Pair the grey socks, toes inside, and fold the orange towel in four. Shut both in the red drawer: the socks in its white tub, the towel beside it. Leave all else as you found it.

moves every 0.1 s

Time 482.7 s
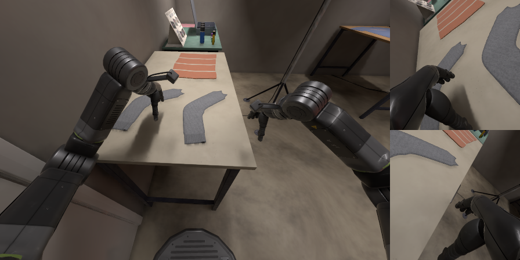C548 R561595339500600500499500600096t515488623i521606624m504606625r487607622l472604602e617580270 L464583353500600500501500400096t515512623i521394624m504394625r487393622l472396602e416584292

R499499499 L499499499
R499496499e501495500 L499496499
R499489498e502485498 L499489498e504494498
R500481498501500500500e503473495 L500481498501500500500e507487495
R500474498e502467494 L500475497e508480493
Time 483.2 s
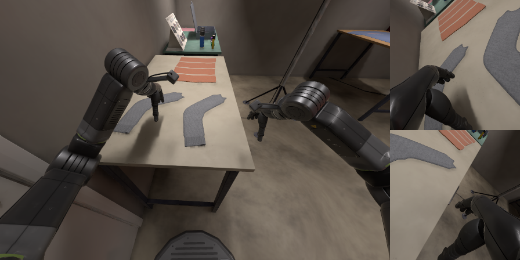C547 R561595342500600500499500600096t515488623i521606624m504606625r487607622l472604602e618579272 L464582355500600501501501400096t515512623i521394624m504394625r487393622l472396602e417586294

R500470498501500500500e501464495 L499470498501500500500e508475493
R499470499e499465496 L499470499e508474494
R499474500e499468496 L500474500e506475493
R499478500e498472496 L499478500e504477493
R499478500e498473496 L499479499e504477493
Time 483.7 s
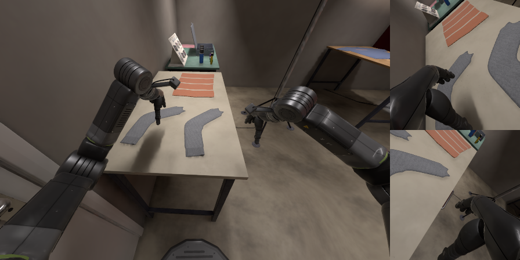C543 R560596350500600501499499600096t515488623i521606624m504606625r487607622l472604602e618576277 L464583363500600501501501400096t515512623i521394624m504394625r487393622l472396602e420587299

R499478499e499473496 L499479499e504478493
R500479499e499474496 L500478499e504478494
R500478499e499474496 L499479499e505478495
R500479499e498475497 L499479499e505478495
R499479499e498474497 L499479500e505478495
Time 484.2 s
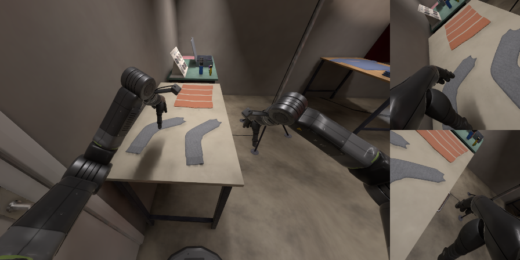C541 R561598356500600501499499600096t515488623i521606624m504606625r487607622l472604602e618575281 L464585369500600501501501400096t515512623i521394624m504394625r487393622l472396602e422589302

R499479499e498474498 L499480500e505478495
R499480499499500500500e498474498 L499481499499500500500e506480495
R499484500e499475497 L499485499e506483494
R499491500e500482498 L499491500e506490495
L499498500
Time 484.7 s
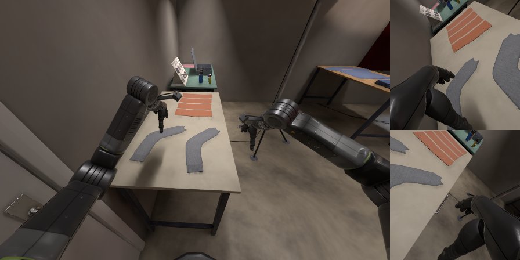C539 R560602360500600500499500600096t515488623i521606624m504606625r487607622l472604602e617574284 L464589374500600500501500400096t515512623i521394624m504394625r487393622l472396602e425591303

hold
hold
hold
hold
hold
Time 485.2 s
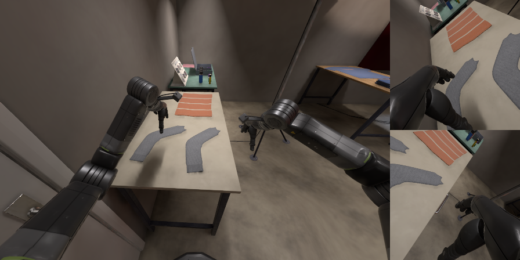C539 R560602360500600500499500600096t515488623i521606624m504606625r487607622l472604602e617574283 L464589374500600500501500400096t515512623i521394624m504394625r487393622l472396602e425591303

B500497502
B501491506
B503483510
B504476515
B504469518
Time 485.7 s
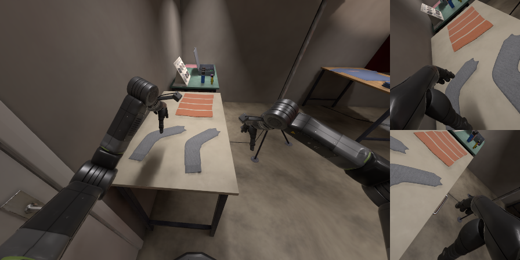C539 R561602360500600500499500600096t515488623i521606624m504606625r487607622l472604602e617574282 L464589374500600500501500400096t515512623i521394624m504394625r487393622l472396602e425591303

L503498499 B505463523
B507457526
B508452530
B509448532
B509443536
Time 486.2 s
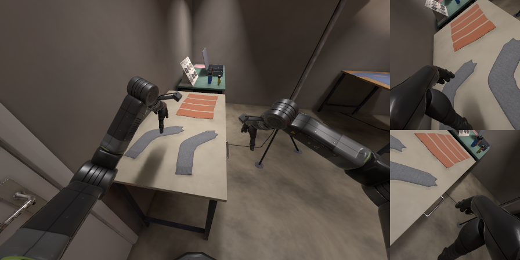C539 R561602360500600500499500600096t515488623i521606624m504606625r487607622l472604602e616574282 L464589374500600500501500400096t515512623i521394624m504394625r487393622l472396602e424591304

B510439538
B511437539
B511434540
B512432542
B512431543
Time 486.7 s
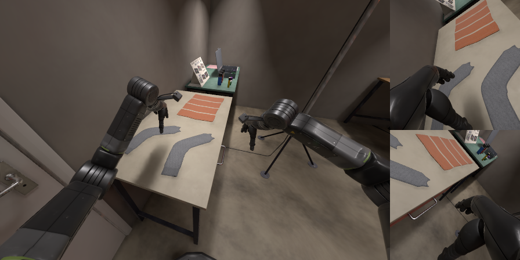C539 R561602360500600500499500600096t515488623i521606624m504606625r487607622l472604602e615574281 L464589374500600500501500400096t515512623i521394624m504394625r487393622l472396602e423591304

B512431543
B511432542
B512432542
B511434541
B510438539
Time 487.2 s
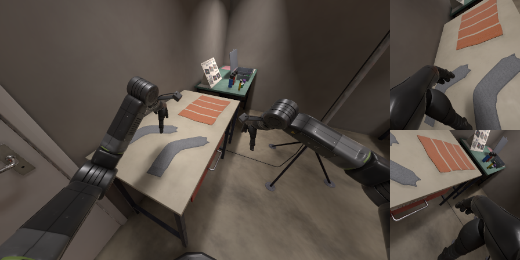C539 R560602360500600500499500600096t515488623i521606624m504606625r487607622l472604602e614574281 L464589374500600500501500400096t515512623i521394624m504394625r487393622l472396602e422591304

B510441537
B510445534
B509448531
B507455528
B506460524
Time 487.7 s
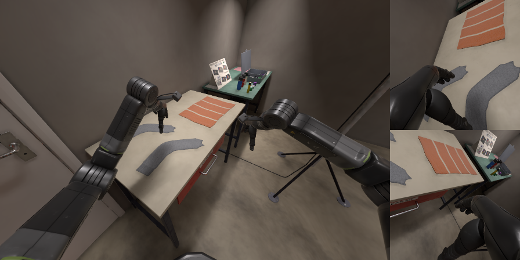C539 R560602360500600500499500600096t515488623i521606624m504606625r487607622l472604602e615574282 L463589374500600500501500400096t515512623i521394624m504394625r487393622l472396602e423591303

B505467521
R497498498 B504472517
B503480513
B502486509
B501493504
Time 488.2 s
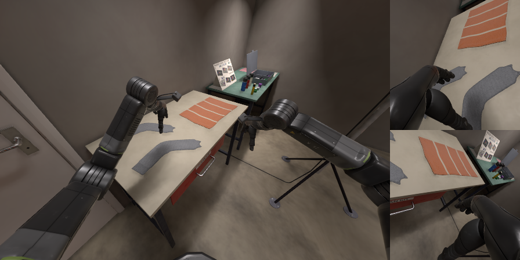C539 R560602360500600500499500600096t515488623i521606624m504606625r487607622l472604602e616574283 L463589373500600500501500400096t515512623i521394624m504394625r487393622l472396602e424591303

B502496503
B507495505
B516489512
B524482517
B532477523
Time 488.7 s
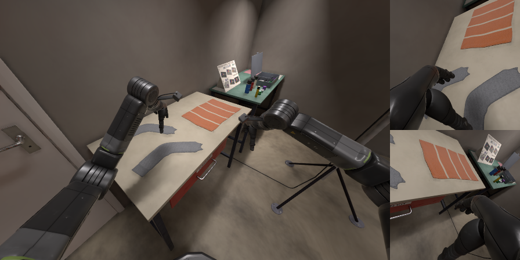C539 R561602360500600500499500600096t515488623i521606624m504606625r487607622l472604602e618574282 L464589374500600500501500400096t515512623i521394624m504394625r487393622l472396602e426591303

B538473527
B544469532
B549465536
B553463539
B555461540
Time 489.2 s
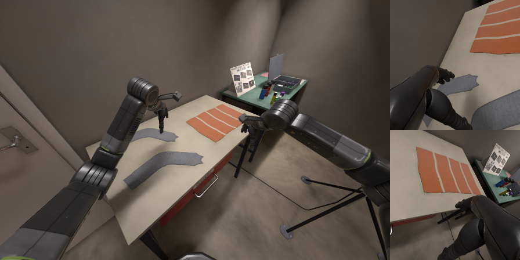C539 R560602360500600500499500600096t515488623i521606624m504606625r487607622l472604602e616574279 L464589374500600500501500400096t515512623i521394624m504394625r487393622l472396602e424591302

B558459542
B560458544
B561459544
B559460542
B557461541
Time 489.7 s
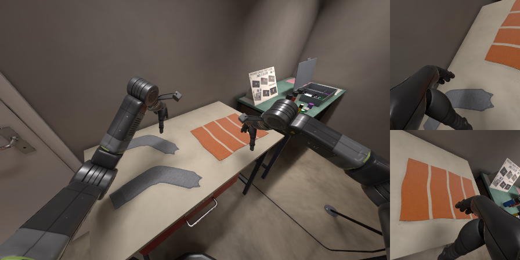C539 R560602360500600500499500600096t515488623i521606624m504606625r487607622l472604602e615574278 L464589374500600500501500400096t515512623i521394624m504394625r487393622l472396602e424591301

B554462539
B549466536
B544469532
B538473528
B531477523
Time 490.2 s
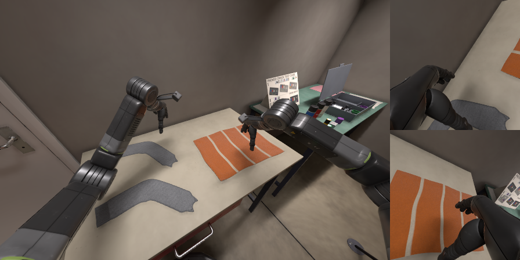C539 R560602359500600500499500600096t515488623i521606624m504606625r487607622l472604602e616574280 L464589373500600500501500400096t515512623i521394624m504394625r487393622l472396602e424591301

B524482518
B517488513
B510493507
hold
hold
